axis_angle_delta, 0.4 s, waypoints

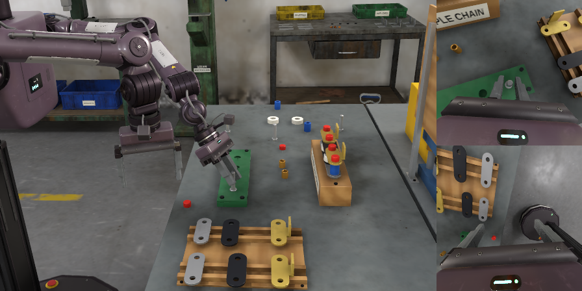R 503 -296 180, 0 0 -100, -95 -31 0, 110. L 666 -66 56, 53 -22 -82, -38 -92 0, 24. Base. Camera 770 -1226 684, -11 90 -41, 99 10 -4

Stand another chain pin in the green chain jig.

right position: 0.0 0.0 0.0
left position: 0.0 0.1 4.6; rotation: -0.64 -0.75 0.14 0.1
